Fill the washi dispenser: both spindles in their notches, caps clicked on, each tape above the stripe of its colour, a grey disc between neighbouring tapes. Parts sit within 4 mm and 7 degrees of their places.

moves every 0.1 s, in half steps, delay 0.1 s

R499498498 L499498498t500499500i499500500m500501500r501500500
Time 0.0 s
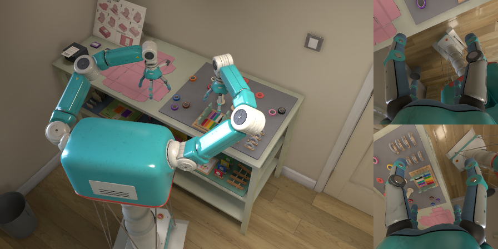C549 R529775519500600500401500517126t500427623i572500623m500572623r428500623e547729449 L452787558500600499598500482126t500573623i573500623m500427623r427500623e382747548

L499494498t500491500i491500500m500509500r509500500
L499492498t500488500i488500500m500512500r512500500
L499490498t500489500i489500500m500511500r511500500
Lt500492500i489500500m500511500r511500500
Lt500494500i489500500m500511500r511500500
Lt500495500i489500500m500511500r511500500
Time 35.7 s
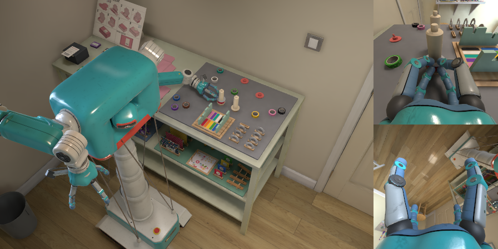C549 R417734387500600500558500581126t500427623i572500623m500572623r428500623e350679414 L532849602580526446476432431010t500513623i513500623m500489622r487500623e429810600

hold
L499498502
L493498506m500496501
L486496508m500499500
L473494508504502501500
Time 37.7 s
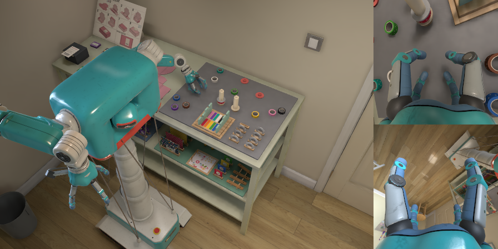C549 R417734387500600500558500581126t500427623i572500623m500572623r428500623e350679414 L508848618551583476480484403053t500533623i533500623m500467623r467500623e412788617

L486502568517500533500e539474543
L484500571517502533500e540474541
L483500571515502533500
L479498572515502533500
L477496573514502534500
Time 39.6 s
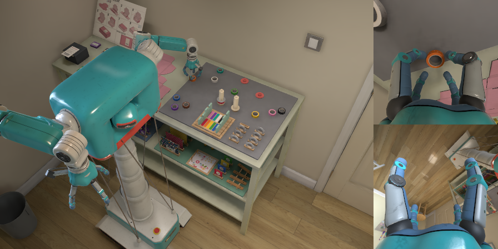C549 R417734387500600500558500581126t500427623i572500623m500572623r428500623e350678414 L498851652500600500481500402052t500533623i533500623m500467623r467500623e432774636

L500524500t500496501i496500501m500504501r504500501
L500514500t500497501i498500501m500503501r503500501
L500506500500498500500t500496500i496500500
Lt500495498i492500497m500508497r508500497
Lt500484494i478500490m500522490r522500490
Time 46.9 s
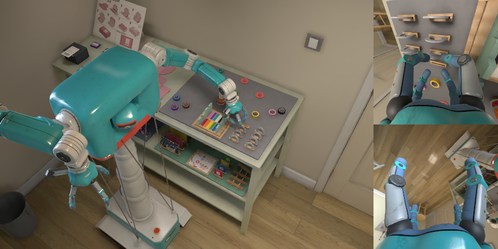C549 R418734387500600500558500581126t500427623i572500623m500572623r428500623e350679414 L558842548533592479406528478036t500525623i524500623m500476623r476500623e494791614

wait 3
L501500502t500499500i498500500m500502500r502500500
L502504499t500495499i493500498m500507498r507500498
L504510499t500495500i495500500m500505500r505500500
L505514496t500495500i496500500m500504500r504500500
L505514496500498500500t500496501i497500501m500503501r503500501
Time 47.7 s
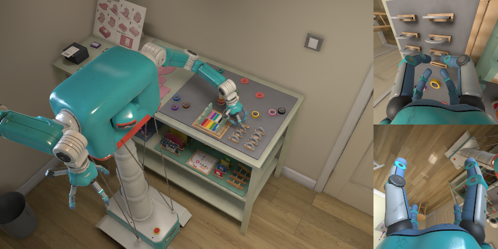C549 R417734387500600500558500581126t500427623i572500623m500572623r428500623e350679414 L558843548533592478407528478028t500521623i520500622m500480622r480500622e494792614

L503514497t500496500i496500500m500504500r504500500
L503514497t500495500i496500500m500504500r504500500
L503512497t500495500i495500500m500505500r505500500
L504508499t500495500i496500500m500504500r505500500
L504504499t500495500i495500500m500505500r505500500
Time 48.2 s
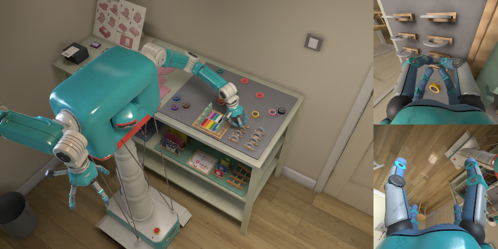C549 R417734387500600500558500581126t500427623i572500623m500572623r428500623e350679414 L559847547533592479407528477018t500515623i516500623m500484623r484500623e494793612

Lt500495500i495500500m500505500r505500500
Lt500495500i495500500m500505500r505500500
L498498501i495500500m500505500r505500500
Lt500500499i495500500m500501500r500500499
Lt500496498i496500498m500505497r505500497
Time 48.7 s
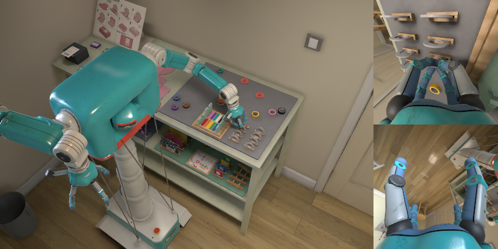C549 R417734387500600500558500581126t500427623i572500623m500572623r428500623e350679414 L560848546533592479407528477006t500509624i510500624m500490624r490500624e494794611

Lt500492496i490500494m500511494r511500494
Lt500487493i485500490m500517490r517500490
L498500501i484500490m500517490r517500490
hold
hold
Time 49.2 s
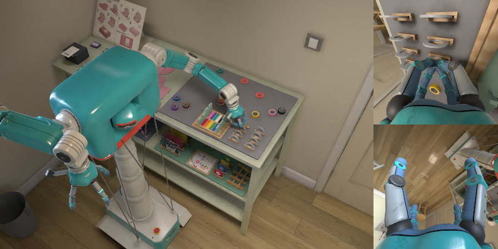C549 R418734387500600500558500581126t500427623i572500623m500572623r428500623e350679414 L560848546533592479407528477003t500507623i508500623m500492623r492500623e494794611

L501490502
L501482502
L501468502498500501500
L499458504494498502500e499490511
L498456515488492501500
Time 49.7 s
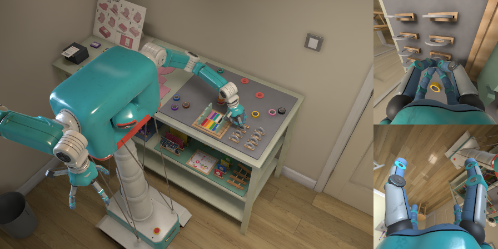C549 R418734387500600500558500581126t500427623i572500623m500572623r428500623e350679414 L560845547533592478407528477002t500507623i508500623m500492623r492500623e495792612

L499458527480486502500
L498462536474480503500
L497466540469478502500
L493470543469478502500
L492474544470476504500
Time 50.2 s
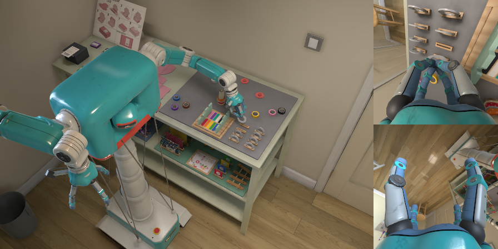C549 R418734387500600500558500581126t500427623i572500623m500572623r428500623e350678414 L559835552534588467410521462002t500507623i508500623m500492623r492500623e487790620

L492476544469476507500e443508520
L489478543469476507500
L488480545470476504500
L488482545470476504500
L485484544471476506500i485501490r515501491
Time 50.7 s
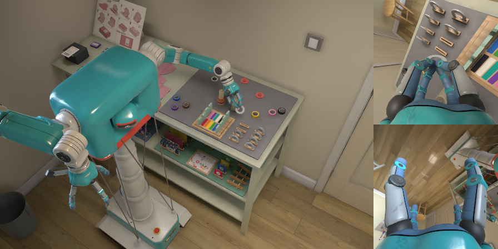C549 R418734387500600500558500581126t500427623i572500623m500572623r428500623e350678414 L557828565541577450422501438002t500507623i508500623m500492623r492500623e472791626

L485486544472476506500
L485488542472476504500
L483490542470474504500
L482490540472474504500
L482492540472474504500
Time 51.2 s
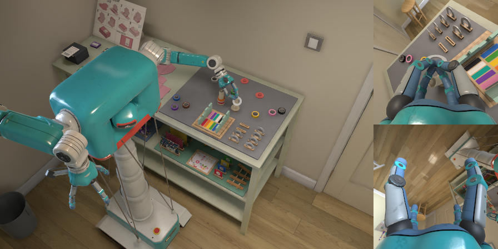C549 R417734387500600500558500581126t500427623i572500623m500572623r428500623e350678414 L553825576550564441439479424002t500507623i507500622m500492623r492500623e457793627

L480492539471474502500
L479494537471474500500
L481494535471476500500
L481494535471476500500
L480496533470476498500
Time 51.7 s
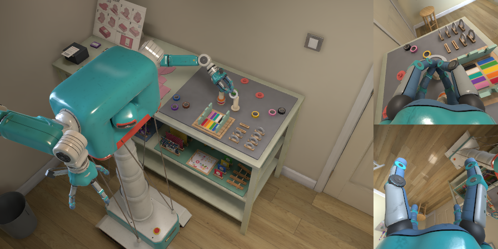C549 R417734387500600500558500581126t500427623i572500623m500572623r428500623e350678414 L549823586563550440456459420002t500507623i507500622m500492623r492500623e442797622

L479496529470476496500i485501490r515501491e455528457
L478496527470478496500i485501490r515501491
L479496522472482495500i485501490r515501491
L486498516479486498500i486501491m499516490r515501491
L493498510485490498500i486501491m499516490r515501491
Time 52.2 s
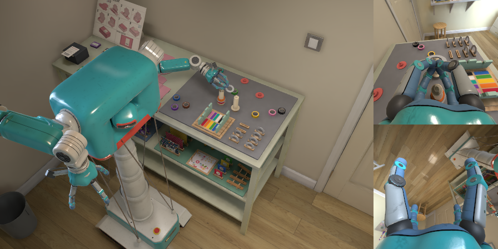C549 R417734387500600500558500581126t500427623i572500623m500572623r428500623e350679414 L543822594576532444472438427002t500507623i507500622m500492623r492500623e431803612

L495498505i486501491m499516490r515501491
Li486501491m499515490r515501491
Li486501491m499515490r515501491
Li486501491m499515491r515501492
Li486501491m499515491r515501492
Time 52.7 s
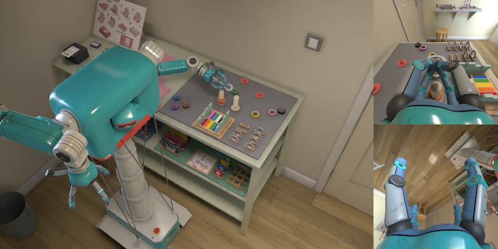C549 R417734387500600500558500581126t500427623i572500623m500572623r428500623e350678414 L542821596580526446475432431002t500507623i507500622m500492622r492500623e429805609

Li486501491m499515491r515502491
Li486502491m499515491r515502491
Li486502491m499515491r515502491
Li486502491m499515491r515502491
Li486502491m499515491r515502491
Li486502491m499515491r515502491
Lt500488493i486502491m499515491r515502491
Li486502491m499515491r515502491
Li486502491m499515491r515502491
Li486502491m499515491r515502491
L502496499i486502491m499515491r515502491
Li486502491m499515491r515502491
Li486502491m499515491r515502491
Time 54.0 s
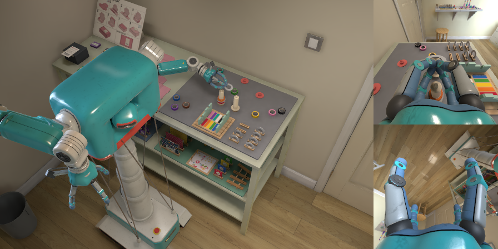C549 R417734387500600500558500581126t500427623i572500623m500572623r428500623e350679414 L542821596580526446475432431002t500507623i507500622m500492622r492500623e429805609

Li486502491m499515491r515502491
Li486502491m499515491r515502491
L494504502i486502491m499515491r515502491
L488512503498500501500i486502491m499515491r515502491
L480522510i486502491m499515491r515502491
L473530516i486502491m499515491r515502491
L472532518i486502491m499515491r515502491
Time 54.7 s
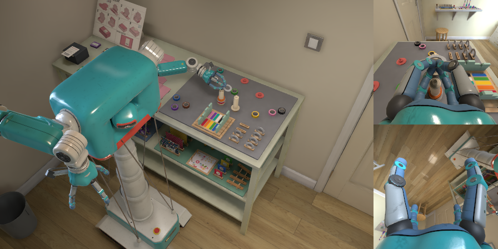C549 R417734387500600500558500581126t500427623i572500623m500572623r428500623e350679414 L540824597580525445475431432002t500507623i507500622m500492622r492500623e427805608

L477530515i486502491m498515491r515502491
L486524510i486502491m498515491r515502491
L491518507i486502491m498515491r515502491
L493512504i486502491m498515491r515502491
L495514504i486502491m498514492r515502491
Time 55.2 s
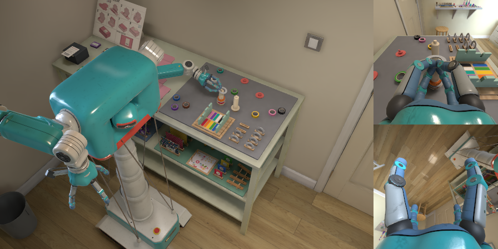C549 R417734387500600500558500581126t500427623i572500623m500572623r428500623e350678414 L534831600580525445475431432001t500507623i507500622m500492622r492500623e425806605

L495518504i486502491m498514492r515502491
L497520503501498504500i485502491m498513493r515502491
L501506502t500494497i493501496m499507496r508501496
L498504501t500501500i500500501m500501499r501500500
L496504501t500502500i502500500m500499499r499500500
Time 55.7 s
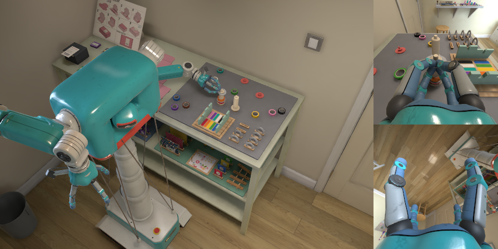C549 R418734387500600500558500581126t500427623i572500623m500572623r428500623e350679414 L534834601580526446476431431002t500507623i508500622m500492623r492500623e425807603

L495506504t500503500i503500500m500498500r498500500
L495516505t500503499i503500499m500497499r497500499
L495530504
L499536502
L501534502m500501500
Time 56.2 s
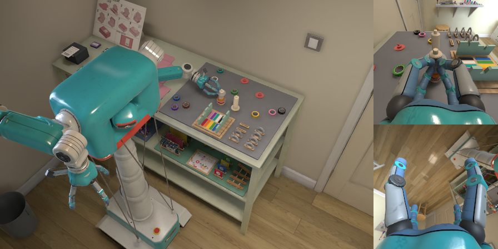C549 R417734387500600500558500581126t500427623i572500623m500572623r428500623e350679414 L532838602580526446476431431009t500511623i511500623m500489622r489500623e426808602

L500526500t500501500m500500501
hold
hold
Lm500499501r499500501
Lm500498501
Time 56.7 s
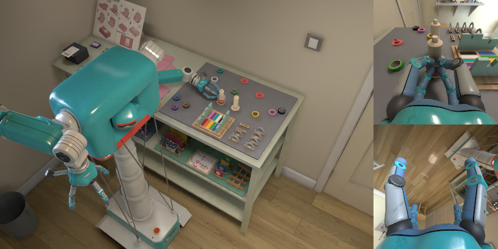C549 R417734387500600500558500581126t500427623i572500623m500572623r428500623e350678414 L532844602580525446476432431010t500513623i512500622m500489622r488500622e427809601

Lr498500501
Lm500497501
L499498502
L493498506m500497501
L490496517502500501500r501500500
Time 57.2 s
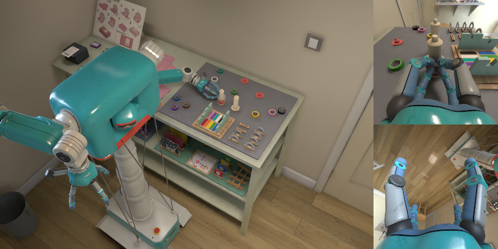C549 R417734387500600500558500581126t500427623i572500623m500572623r428500623e350679414 L532844602580526446476431431011t500513623i512500622m500488622r487500623e427809601

L490492530507502504500t500502501i502500501r499500500
L504484543515502508500t500510501i511500501m500490500r491500500
L527480551522504512500t500518501i519500501m500482500r482500500
L552478546528506517500t500518500i519500500m500482500r482500500
L569484533531504521500r487500500
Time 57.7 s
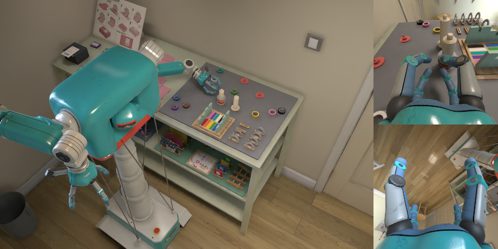C549 R417734387500600500558500581126t500427623i572500623m500572623r428500623e350679414 L534842612576539448479439423036t500525624i524500623m500476623r476500623e429805609

L580490513533504520500
L586496495531506522500e587470551
L588500480530506525500
L585504468528506525500
L578506460528506525500
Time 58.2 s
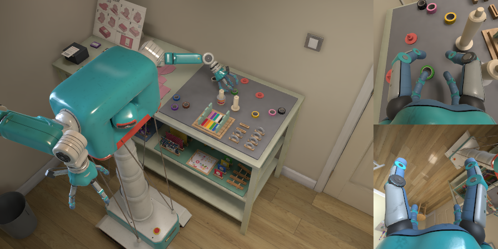C549 R417734387500600500558500581126t500427623i572500623m500572623r428500623e350679414 L556842612562567459485459410053t500534623i533500623m500467623r467500623e449796625

L576506452526506528500
L568508446526506528500e614482485
L562510441525506528500e612488469
L556510439525506530500e611486459
L549508437523506531500e608486449
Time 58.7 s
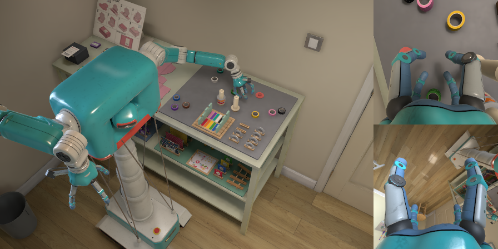C549 R417734387500600500558500581126t500427623i572500623m500572623r428500623e350678414 L573845600542587473487477404053t500534623i533500623m500467623r467500623e480790624

L539506433523508531500e601488439
L533508431521508531500
L524506431521508530500
L516504431521508530500
L511502441515506525500
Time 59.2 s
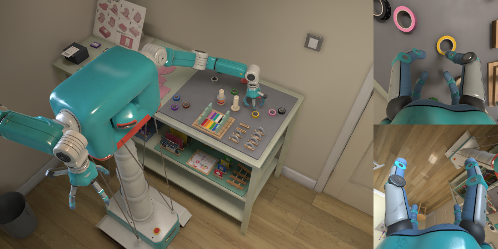C549 R418734387500600500558500581126t500427623i572500623m500572623r428500623e350679414 L583848581511599493484495401053t500534623i533500623m500467623r467500623e506786607

L507500459511504518500
L502500477
hold
L498498501500500500500
hold
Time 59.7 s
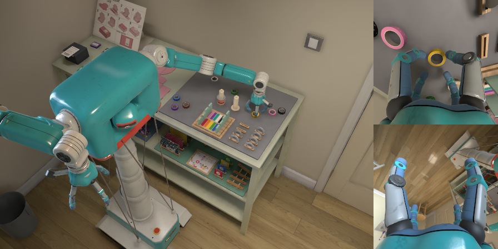C549 R418734387500600500558500581126t500427623i572500623m500572623r428500623e350679414 L584849573500600500482500402053t500534623i533500623m500467623r467500623e516784594

hold
hold
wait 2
L498498501
L498506499
L497516497t500499500m500501500r501500500
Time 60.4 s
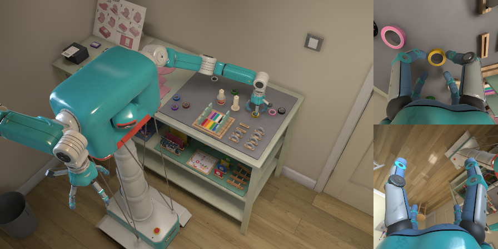C549 R418734387500600500558500581126t500427623i572500623m500572623r428500623e350679414 L584849574500600500482500402053t500534623i533500623m500467623r467500623e516784595

L497526497t500494498i492500498m500509498r509500498
L498530499t500496500i497500500m500503500r504500500
L498524499t500495500i496500500m500505500r505500500
L498514501t500497501i497500501m500503501r503500501
Lt500496500m500504500r504500500
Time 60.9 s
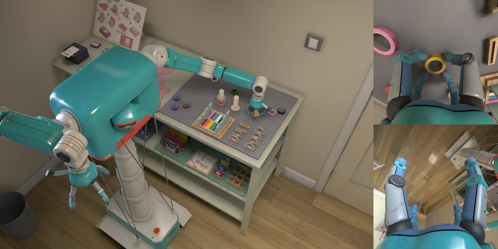C549 R418734387500600500558500581126t500427623i572500623m500572623r428500623e350679414 L584856573500600500482500402043t500528623i529500623m500472623r472500623e516786592

Lt500497500i496500500
Lt500491497i487500496m500513495r513500495
Lt500484493i478500490m500523489r523500489
Lt500484493i478500490m500523489r523500489
L500488500t500486494i481500491m500520491r520500491
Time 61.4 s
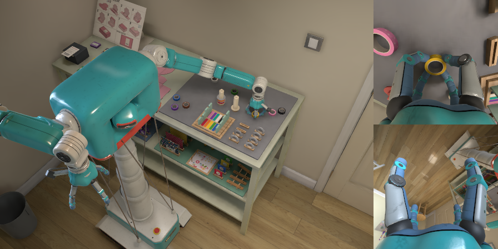C549 R418734387500600500558500581126t500427623i572500623m500572623r428500623e350679414 L584857573500600500482500402035t500524623i525500622m500476622r477500622e516787592

L499474502498502501500t500487494i482500492m500518492r518500492
L493452512498504501500t500488495i483500493r517500493
L484434523498506501500i484500493m500517493e485486544
L470424540496510501500
L458422551496512501500
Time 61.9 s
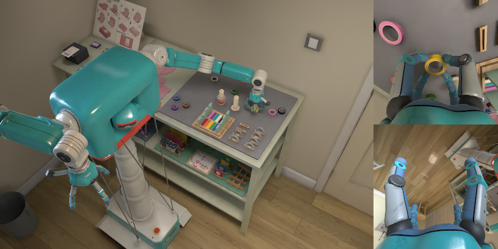C549 R418734387500600500558500581126t500427623i572500623m500572623r428500623e350678414 L582848575500600499479499402035t500524623i525500622m500476622r477500622e514784598

L446426559497516503500t500489495r516500493
L438434561497518503500m500516493e448468581
L429444559498520501500e439470579
L420456556498522501500m500517493r517500493e430470576
L411470554500522500500t500488495i483500493m500518492r518500492e420470572
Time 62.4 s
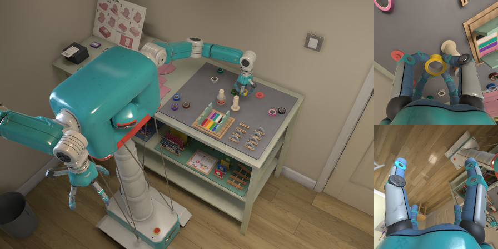C549 R418734387500600500558500581126t500427623i572500623m500572623r428500623e350678414 L565828592499600497462496407035t500524622i525500622m500476622r477500622e501776620

L404482552502522499500t500487495i482500492e414476564
L404494543504522499500e411482554
L411502537506520498500e418486542
L431504528504514501500t500488495i483500493e435492528
L455502517502508501500
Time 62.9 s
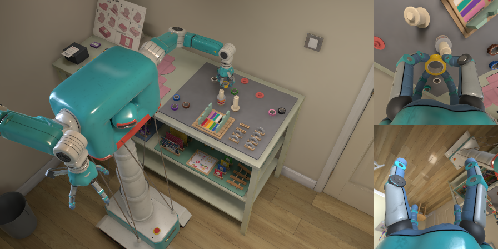C549 R417734387500600500558500581126t500427623i572500623m500572623r428500623e350678414 L543825603500600499446499416035t500524623i525500622m500476622r477500622e479770635

L479502508i484500493m500517493r517500493
L494500502500502500500
Lt500489495m500516493r516500493
hold
hold
Lm500517493
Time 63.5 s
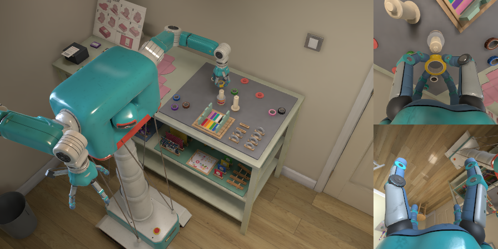C549 R417734387500600500558500581126t500427623i572500623m500572623r428500623e350679414 L537826605500600500443500418035t500524622i525500622m500476622r477500622e473769638

Lt500488495i483500493m500518492r518500492
Lt500487495i482500492
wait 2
L500500494t500488495i483500493
L500504485
L504508476i484500493m500517493r516500493
L505510474t500489495m500516493
L504514478
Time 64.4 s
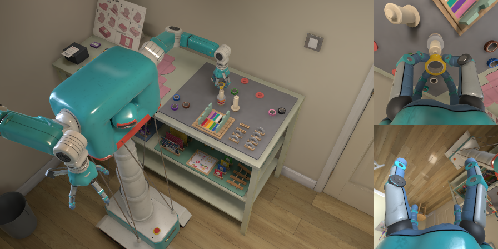C549 R417734387500600500558500581126t500427623i572500623m500572623r428500623e350679414 L537827603499600500443500418035t500524623i525500622m500476622r477500622e474770637

L501518487
L500518494m500517493
L499520498t500488495i483500493m500518493r518500493
L500528500t500487495i482500492m500518492r518500492
L500538500
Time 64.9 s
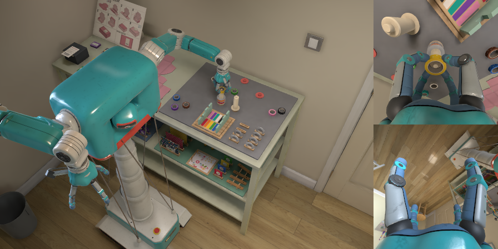C549 R417734387500600500558500581126t500427623i572500623m500572623r428500623e350679414 L538832599500600500443500418035t500524622i525500622m500476622r477500622e476772635

L500542500i483500493
L499538502502500499500t500491497i487500495m500514495r514500495
L499526502t500497499i495500499m500505499r505500499e497520490
L500514500t500501500i501500500m500499500r499500500e496516493
L500504500t500502500i502500500m500498500r498500500e499504498
